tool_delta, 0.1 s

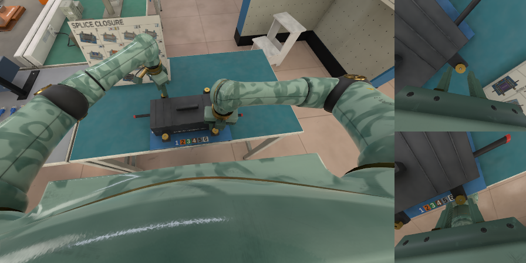R 80 497 238, -1 100 1, 100 1 -6, 35. L -168 497 433, 1 100 1, -65 0 76, 36. Base. Camera 614, 0 92 40, 100 0 0

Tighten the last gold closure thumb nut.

R511498466499500471500 L504493467500500471500 B500500500
